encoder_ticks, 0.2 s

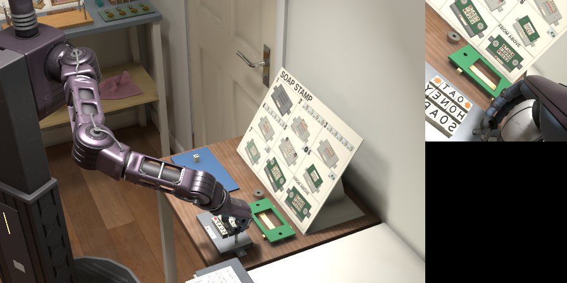R joints 98 138 -113 74 115 -42 -45, 36 -664 65, 0 0 -100, 84 -54 0, 14, tips 12 25 104, 20 52 105, 5 52 105, -9 36 47, -18 35 43. Torso joints 719. Base. Camera -953 -1270 1140, 68 46 -57, 55 -84 -3
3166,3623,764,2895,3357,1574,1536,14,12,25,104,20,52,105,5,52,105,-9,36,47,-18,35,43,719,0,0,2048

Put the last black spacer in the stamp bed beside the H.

3166,3622,763,2894,3356,1576,1535,0,13,37,101,19,46,103,5,47,103,-9,35,47,-18,35,43,719,0,0,2048
